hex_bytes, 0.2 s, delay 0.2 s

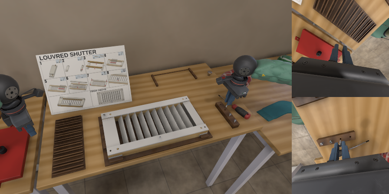R 409 648 635, 0 100 0, -28 0 96, 10. L -422 573 404, 0 100 0, 63 0 -77, 14. Base. Camera 736, 0 70 72, 100 -1 0

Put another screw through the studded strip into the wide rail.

A5D7B47DE800800800FFF7FC7F380B800800800DF8800800800
